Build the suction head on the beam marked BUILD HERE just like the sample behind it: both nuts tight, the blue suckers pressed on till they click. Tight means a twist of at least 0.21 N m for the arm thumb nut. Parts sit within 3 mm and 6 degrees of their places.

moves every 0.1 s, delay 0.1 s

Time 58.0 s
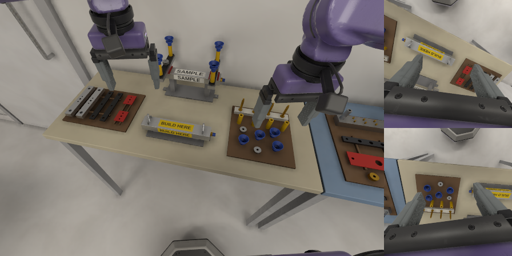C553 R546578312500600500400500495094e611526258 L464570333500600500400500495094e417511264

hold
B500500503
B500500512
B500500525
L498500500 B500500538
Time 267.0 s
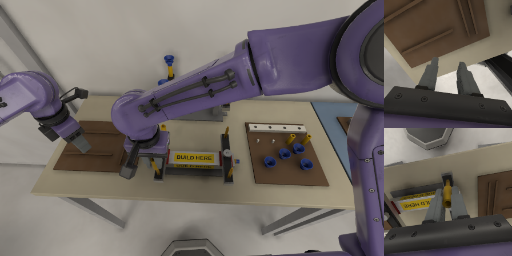C553 R472619306500600500400500504017e542522286 L414619322500600500580500440038e367570253

R501508500
R500508500
R500508499
R500508499
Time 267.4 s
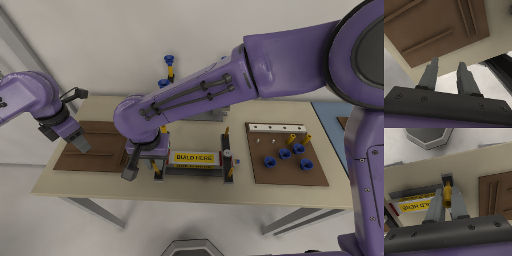C553 R472621306500600500400500505017e542523287 L414619322500600500580500440038e367570253

R500507500
R500507500
R500507500
R500508500
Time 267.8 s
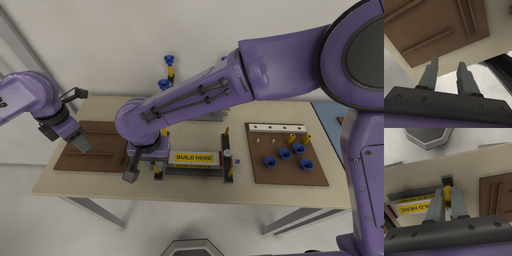C553 R472623306500600500400500505017e540524287 L414619322500600500580500440038e367570253

R501508500
R501508500
R500508500
R500508500
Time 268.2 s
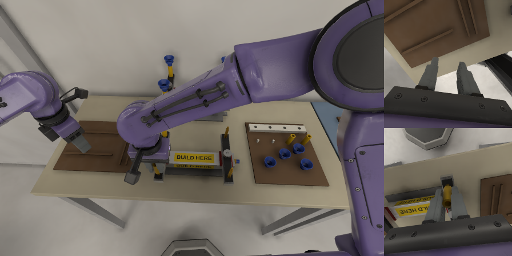C553 R472626306500600500400500505017e540524288 L414619322500600500580500440038e367570253

R500508500
R500508500
R500508500
R500507500
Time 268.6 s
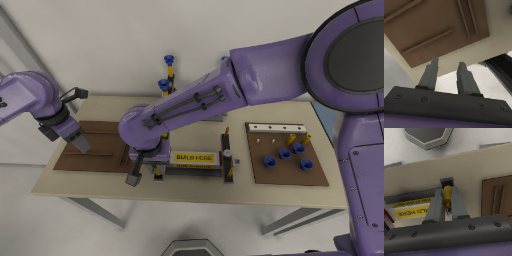C553 R472628306500600500400500504017e539525288 L414619322500600500580500440038e367570253

R500505500
hold
hold
hold
R501500500500500500515
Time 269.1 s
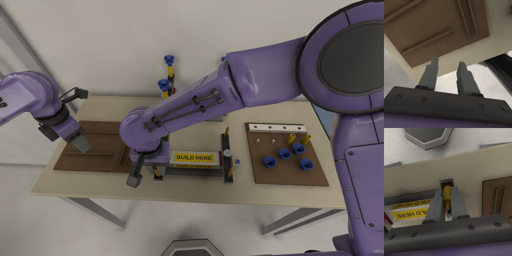C553 R472630306500600500400500504017e538526288 L414619322500600500580500440038e366570253

R501500500500500500513
hold
R500500500
R500497500
R500491500
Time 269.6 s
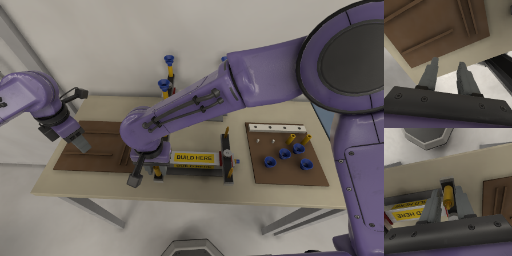C553 R472630306500600500400500504030e538526288 L414619322500600500580500440038e366570253

R500479500e509494498
R500464500e514489494
R504456501e519486492
R511457503e523485491
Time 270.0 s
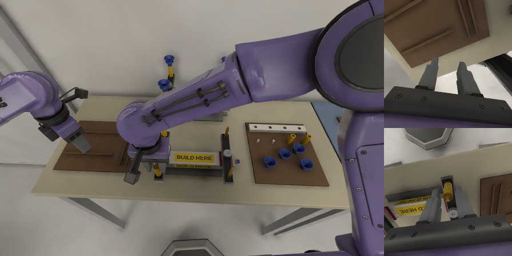C553 R472623306500600500400500504030e540524288 L414619322500600500580500440038e367570253

R524469507e529487494
R539485512e537491499
R553499517
R563508521
